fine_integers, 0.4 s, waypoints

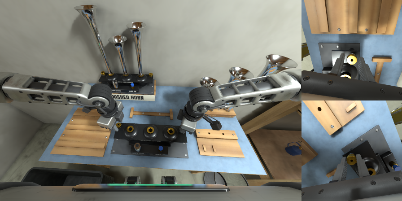R 308 -153 70, 0 0 -100, -92 40 0, 25. L 324 157 70, 0 0 -100, 96 -26 0, 36. Base. Head 0 52. Camera 115 0 517, 62 0 -78, 0 -100 0
30820,-15285,6953,17151,-26282,2,2459,32355,15704,6999,24965,19038,-30,3560,0,0,0,2,9001

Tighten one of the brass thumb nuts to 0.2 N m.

30861,-15331,6925,17147,-26280,50,1173,32381,15686,7026,24966,19032,-28,1710,0,-3,3,-1,8994
